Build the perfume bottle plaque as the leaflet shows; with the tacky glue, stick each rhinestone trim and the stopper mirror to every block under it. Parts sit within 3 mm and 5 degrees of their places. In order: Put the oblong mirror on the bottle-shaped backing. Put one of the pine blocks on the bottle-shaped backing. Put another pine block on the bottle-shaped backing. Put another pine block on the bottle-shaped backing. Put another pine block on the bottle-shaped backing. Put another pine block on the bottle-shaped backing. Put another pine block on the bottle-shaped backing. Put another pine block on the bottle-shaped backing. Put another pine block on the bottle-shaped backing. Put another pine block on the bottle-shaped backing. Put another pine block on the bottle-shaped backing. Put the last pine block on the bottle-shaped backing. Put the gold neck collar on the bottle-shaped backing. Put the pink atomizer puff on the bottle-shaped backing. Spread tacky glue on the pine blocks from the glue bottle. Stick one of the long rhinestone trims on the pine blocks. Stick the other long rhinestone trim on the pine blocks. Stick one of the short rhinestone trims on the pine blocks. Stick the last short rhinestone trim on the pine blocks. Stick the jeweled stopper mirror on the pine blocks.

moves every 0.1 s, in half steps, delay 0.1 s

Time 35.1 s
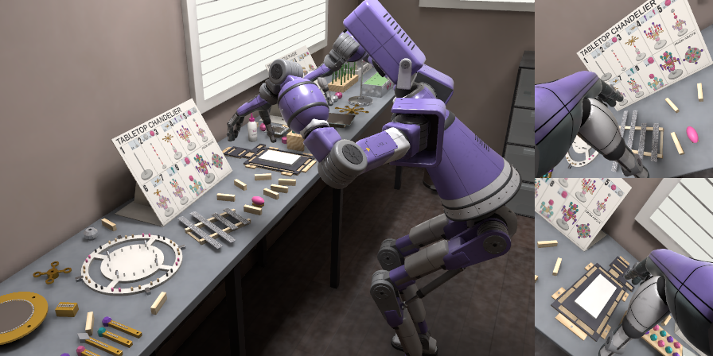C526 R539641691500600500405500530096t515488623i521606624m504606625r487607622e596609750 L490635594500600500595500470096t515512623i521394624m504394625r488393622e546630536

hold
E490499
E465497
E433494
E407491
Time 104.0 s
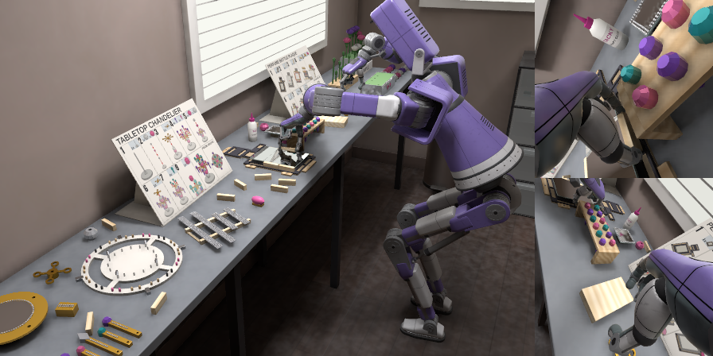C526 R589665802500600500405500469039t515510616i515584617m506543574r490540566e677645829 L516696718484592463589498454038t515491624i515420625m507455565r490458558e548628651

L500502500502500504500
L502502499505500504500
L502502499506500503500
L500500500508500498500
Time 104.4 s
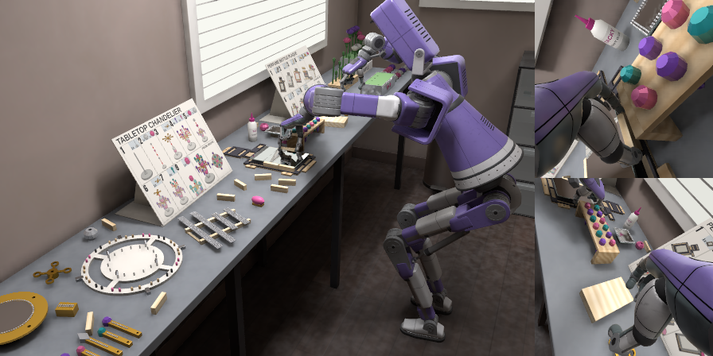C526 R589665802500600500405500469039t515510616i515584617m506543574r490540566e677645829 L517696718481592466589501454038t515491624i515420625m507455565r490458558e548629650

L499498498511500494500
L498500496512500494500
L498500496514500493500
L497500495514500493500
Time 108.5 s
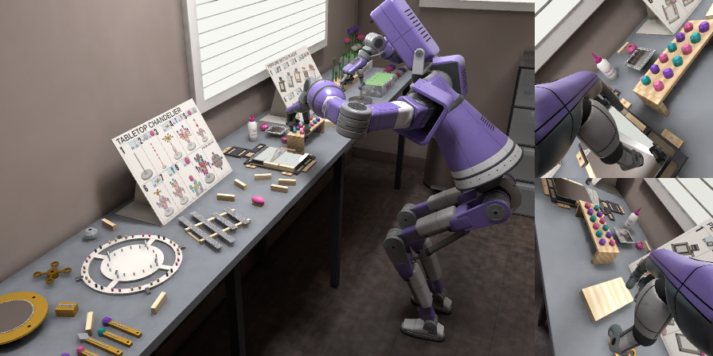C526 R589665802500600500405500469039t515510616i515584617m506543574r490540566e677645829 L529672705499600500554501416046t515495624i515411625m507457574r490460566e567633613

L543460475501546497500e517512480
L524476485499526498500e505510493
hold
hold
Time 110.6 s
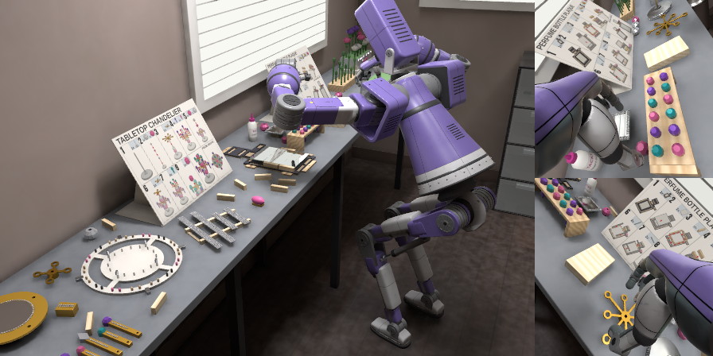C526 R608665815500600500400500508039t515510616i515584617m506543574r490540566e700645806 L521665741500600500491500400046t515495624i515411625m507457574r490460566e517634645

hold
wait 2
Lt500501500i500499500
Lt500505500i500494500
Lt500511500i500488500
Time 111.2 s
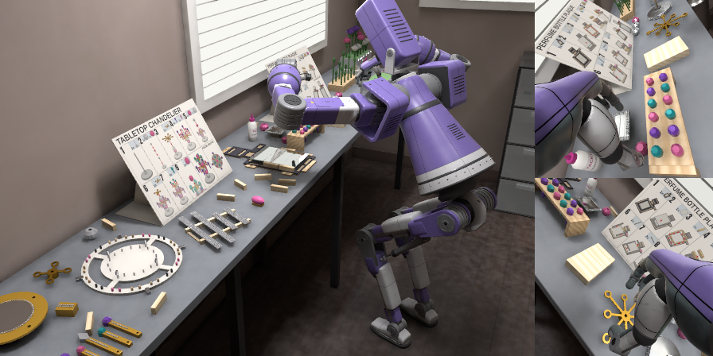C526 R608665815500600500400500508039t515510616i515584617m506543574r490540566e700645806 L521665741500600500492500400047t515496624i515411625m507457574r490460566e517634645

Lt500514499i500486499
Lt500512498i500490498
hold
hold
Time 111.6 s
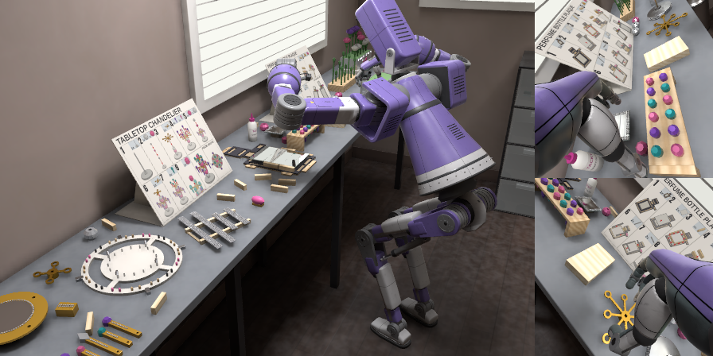C526 R608665815500600500400500508039t515510616i515584617m506543574r490540566e700645806 L521665741500600500492500400069t515511623i515396624m507457574r490460566e517634645

hold
hold
L478510520501484498500t500491502i500503501
L455522543500468497500t500486502i500508502
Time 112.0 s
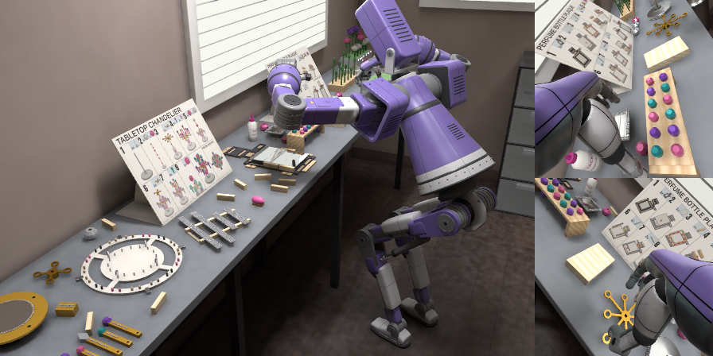C526 R608665815500600500400500508039t515510616i515584617m506543574r490540566e700645806 L520666742500600501496501400070t515511623i515395624m507457574r490460566e516634646

L440530559498458496500t500485500i500511502
L430534567501452496500t500488494i500512500
L426536571501448496500t500489488i500511495e484492565
L428536570500446497500t501489484i500510489e486488572
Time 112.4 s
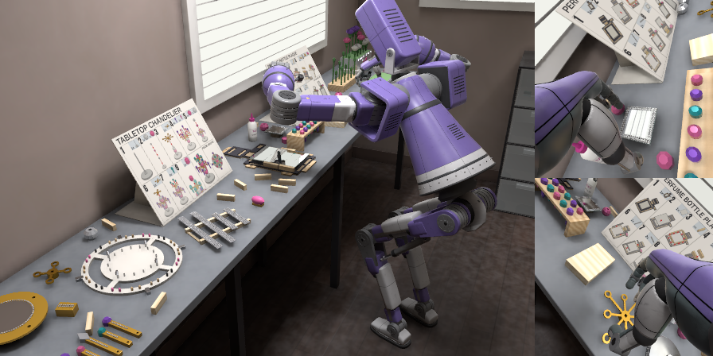C526 R608665815500600500400500508039t515510616i515584617m506543574r490540566e700645806 L505673756505600501530499405043t515492619i515411624m507457574r490460566e513633658

L426536571501446498500t501490488i501511483e489490575
L428538570503448497500t501488493i501510487
L428540570503446497500t501490497i502510493
L430546567500446497500t501490499i501510499
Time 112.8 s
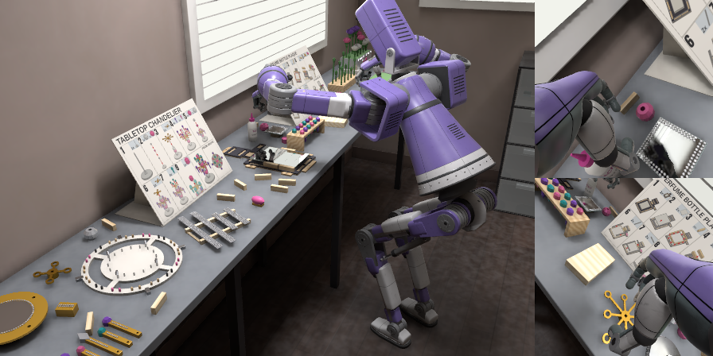C526 R608665815500600500400500508039t515510616i515584617m506543574r490540566e700645806 L490681771507600503565498424022t516478607i516425608m507457574r490460566e511632676

L442548556500452497500t501496500i501505500
L457544542501462498500t500502500i500501499m500500499r500500499
L475526523502478501500t499506500i500502500m500499500r500500501
Lt500500499i500505500
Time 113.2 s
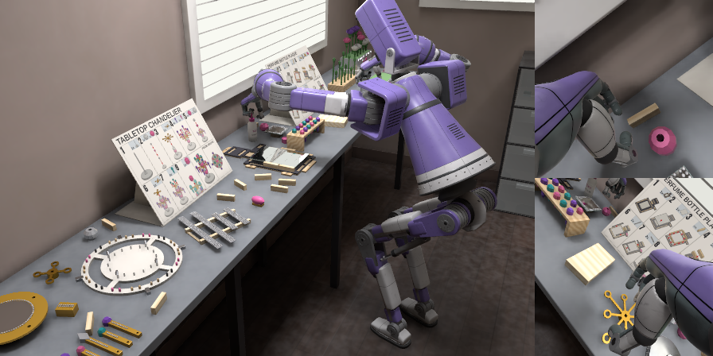C526 R608665815500600500400500508039t515510616i515584617m506543574r490540566e700645806 L480689780508600505583496445018t517476606i517430607m507457573r490460565e512636690

Lt500497500m500500501r500500501
L500500500t501496500
Lt501496500i500501500
L498512514t500499499i500502499m500500499r500500499
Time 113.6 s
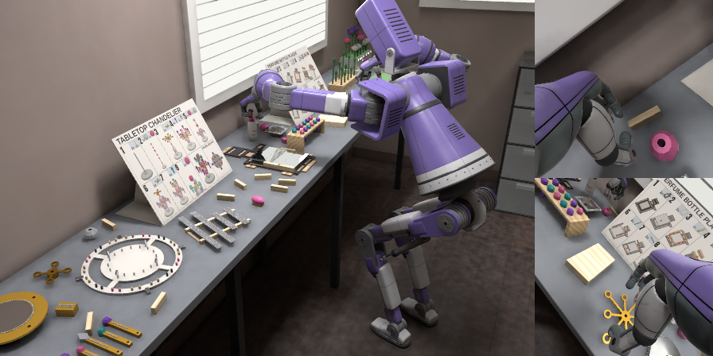C526 R608665815500600500400500508039t515510616i515584617m506543574r490540566e700645806 L480689781508600505583497445012t517473606i517435608m507457574r490460566e512636690

L494528532t500501500i500501500e507508538
L495536537500502500500t500501500m499500500e509512542
L496536533t500498500i500502500m500500499r500500499e509516536
L499532520t500498500i500499500m500500501r500500501
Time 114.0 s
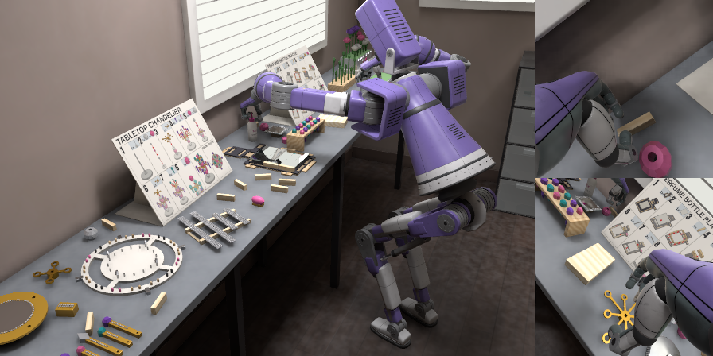C526 R608665815500600500400500508039t515510616i515584617m506543574r490540566e700645806 L479696787508600505583496444011t517473606i518436608m506457574r490460565e514638698

L499528510r500500501
L500518503
L500508500
hold
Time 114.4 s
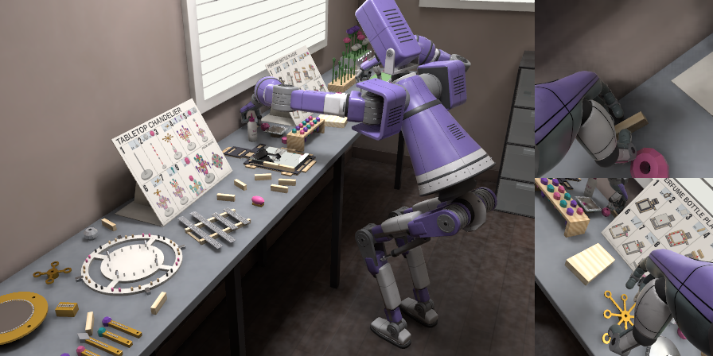C526 R608665815500600500400500508039t515510616i515584617m506543574r490540566e700645806 L479700789508600505583497444011t517471606i518435608m506457574r490460566e514640700

hold
Lt500497500i500504500
Lt500495500i500505500
L500500500
Li500505500
Li500505500
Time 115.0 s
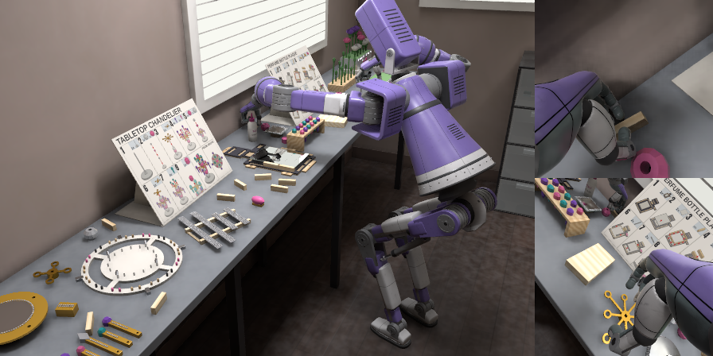C526 R608665815500600500400500508039t515510616i515584617m506543574r490540566e700645806 L479700789508600505583497444004t517467606i518439608m506457574r490460566e514640699

Lt500499500i500505500
Lt500498500i500505500
Lt500500499i500502499r500500499
Lt501498498i501503497m500500497r500500497
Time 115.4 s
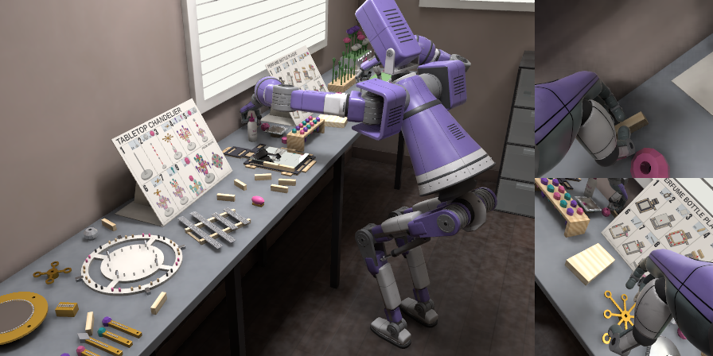C526 R608665815500600500400500508039t515510616i515584617m506543574r490540566e700645806 L479700789508600505583497444001t517466607i518443609m506457574r490460566e514640699

Lt501497498
Lt501495499i501504498m500500497r500500497
Lt500496499i501505498m500500497r500500497
Lm500500497r500500497
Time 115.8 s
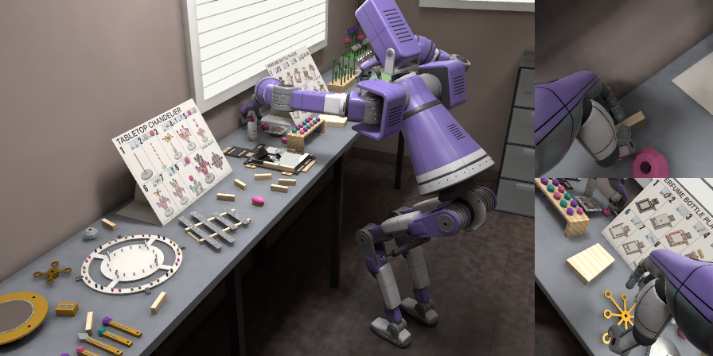C526 R608665815500600500400500508039t515510616i515584617m506543574r490540566e700645806 L479700789508600505583497444001t518466606i519443608m506457571r490460563e514640699

Lm500500497r500500497
hold
L500498497m500500497r500499498
L500484487
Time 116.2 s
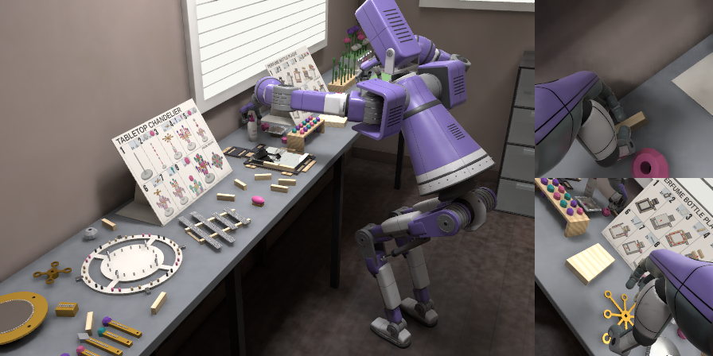C526 R608665815500600500400500508039t515510616i515584617m506543574r490540566e700645806 L479700788508600505583497444001t518466607i519443608m507457567r490459559e514640699

L501470477
L499462473m500499498r500499499
L501464474
L501466477
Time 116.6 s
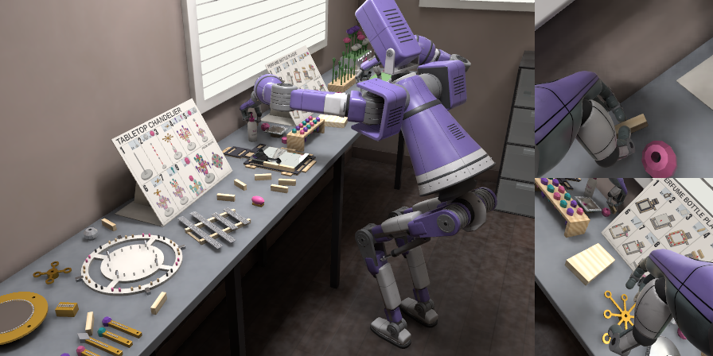C526 R608665815500600500400500508039t515510616i515584617m506543574r490540566e700645806 L479693783507600506583497444002t518466607i519443608m507456564r490458558e512637693

L505470478498504499500
L517472480498512499500
L536474476496522499500e496482468
L559470464493538499500e496478449
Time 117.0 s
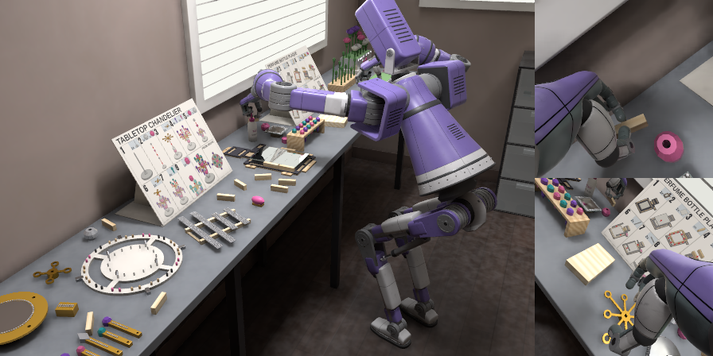C526 R608665815500600500400500508039t515510616i515584617m506543574r490540566e700645806 L483687778508600503578496437002t518466607i519443608m507456564r490458558e511634686

L578462451490550499500
L586460445488554498500
L588458446488556498500
L585460446490556497500
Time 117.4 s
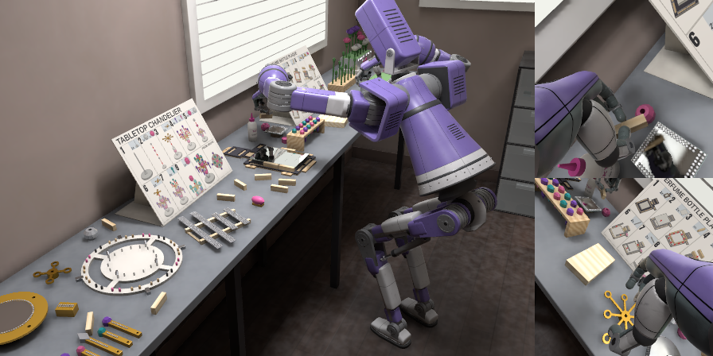C526 R608665815500600500400500508039t515510616i515584617m506543574r490540566e700645806 L501678767507600493548490413002t518466607i519443608m507456564r490458558e511631674

L579462441490558497500e505488454
L561468431488560498500e506490453
L532474422487560497500
L498484412487560497500
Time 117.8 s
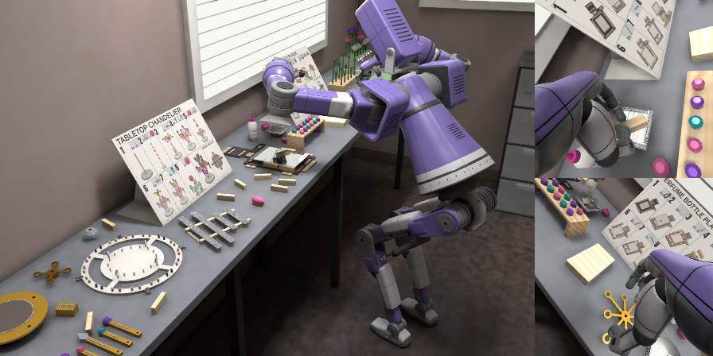C526 R608665815500600500400500508039t515510616i515584617m506543574r490540566e700645806 L513671752502598483507483402002t518466607i519443608m507456564r490458558e512630663

L472496406487560497500
L460510405487560497500
L457528414488554498500
L466560435494530498500
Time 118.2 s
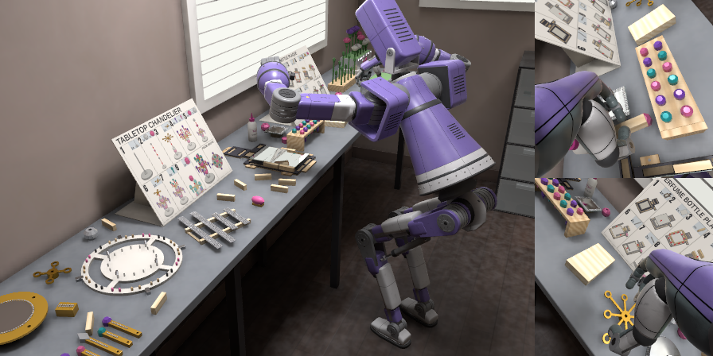C526 R608665815500600500400500508039t515510616i515584617m506543574r490540566e700645806 L507672734495597476469476408002t518466607i519443608m507456564r490458558e514634653

L478584452
L486586470497502500500
L493566484t501495497i500504499
L498538493
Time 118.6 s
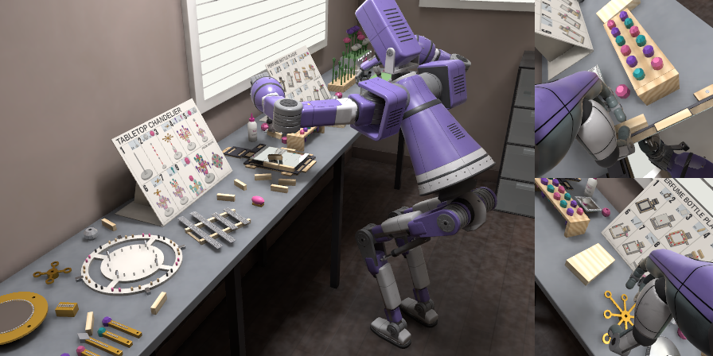C526 R608665815500600500400500508039t515510616i515584617m506543574r490540566e700645806 L503688725493596474461474412002t518466607i519443608m507456564r490458558e516640647

L500512497
hold
hold
hold
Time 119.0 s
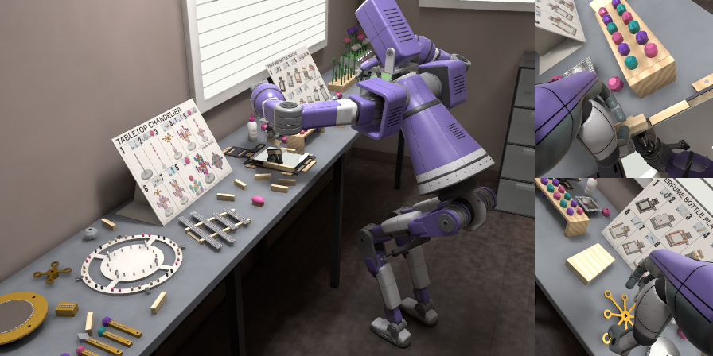C526 R608665815500600500400500508039t515510616i515584617m506543574r490540566e700645806 L503691724493596474461474412002t518466606i518443609m507456564r490458558e516640646

hold
hold
L500500503
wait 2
L499504502495500493500e495492512
L497508503490498487500
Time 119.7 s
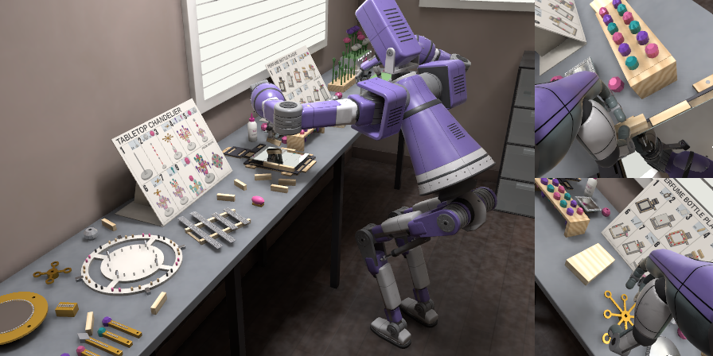C526 R608665815500600500400500508039t515510616i515584617m506543574r490540566e700645806 L503691724494596474461474412002t518466606i518443609m507456564r490458558e515640648

L496510505487498484500
L497514503487498484500
L497514503489500491500
L500514500493500499500
